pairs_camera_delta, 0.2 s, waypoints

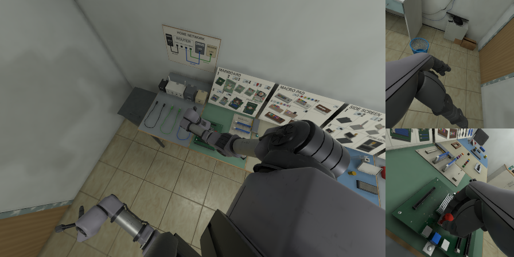R 89 -6 991, -1 35 94, 97 24 -8, 13, tips 14 34 124, 22 61 125, 5 61 125, -12 43 55, -28 40 51. L -513 428 594, -70 -5 71, 2 -100 -5, 96, tips 15 12 123, 26 -105 124, 5 -106 125, -16 -106 122, -40 -102 103. Base. Camera 991, 0 -36 -93

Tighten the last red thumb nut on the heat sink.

R: position x=+1 y=+0 z=+0 rotation rx=-1.0 ry=+4.7 rz=+12.1 grip=-13 thumb thumb_x=+6 thumb_y=+33 thumb_z=-15 index index_x=-1 index_y=-15 index_z=-6 middle middle_x=+0 middle_y=-15 middle_z=-7 ring ring_x=+0 ring_y=+0 ring_z=+0 little little_x=+0 little_y=+0 little_z=+0 | L: position x=+0 y=+0 z=+0 rotation rx=+0.0 ry=+0.1 rz=+0.0 | base forward=+0 left=+0 turn_left=+0.0
